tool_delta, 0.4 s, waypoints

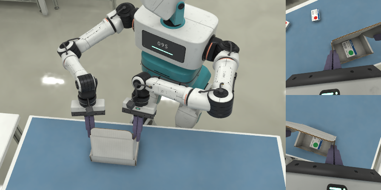R -222 1136 654, -3 96 -28, -99 -5 -9, 2. L -31 1137 636, -9 90 -43, -95 5 30, 2. Base. Camera 1270, 0 80 60, 100 1 0

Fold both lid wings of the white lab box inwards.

R482490512497525518498 L480511509507525483498 B500500500
